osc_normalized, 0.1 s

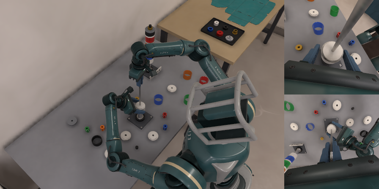R 470 -39 321, 0 0 -100, -16 99 0, 8. L 469 -40 118, -38 -65 -66, -87 50 0, 67. Base. Camera -38 552 1239, 39 -47 -79, -77 -64 0

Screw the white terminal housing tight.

[0.000, 0.000, 0.000, 0.000, 0.000, -0.316, 1.00, 0.000, 0.000, 0.000, 0.000, 0.000, 0.000, -0.22, 0.000, 0.000, 0.000]
